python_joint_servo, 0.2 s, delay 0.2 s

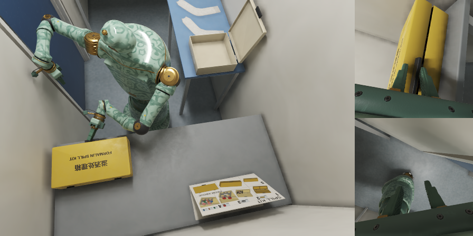R joints 118 97 -99 136 136 -120 96, 321 -395 165, 0 0 -100, -26 -97 0, 46. L joints 78 -1 -104 95 39 -130 70, 543 -53 93, 97 9 -24, -23 -17 -96, 26. Torso joints 261. Base. Camera 654 485 1304, -36 -10 -93, -44 90 7
right.servo_j([2.068, 1.688, -1.723, 2.374, 2.368, -2.099, 1.675])
right.gripper.move(0.046)
left.servo_j([1.354, -0.017, -1.821, 1.659, 0.686, -2.264, 1.220])
left.gripper.move(0.026)
torso.move(0.261)
base.move(0.000, 0.000, 0.000)

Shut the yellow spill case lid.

left.servo_j([1.344, -0.023, -1.841, 1.639, 0.665, -2.263, 1.225])
